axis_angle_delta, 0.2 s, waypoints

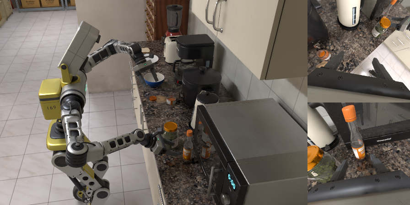R 524 -387 85, 86 2 -51, 3 -100 2, 68. L 478 30 229, 35 -50 -79, -79 -61 3, 85. Camera 252 -1388 1042, 14 82 -55, 99 -17 0

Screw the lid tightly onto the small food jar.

right position: -7.1 3.7 4.0; rotation: -0.53 0.63 -0.57 19.2; gripper: 7.1
left position: 1.6 6.3 -5.8; rotation: 0.03 0.59 0.80 37.4; gripper: 8.2
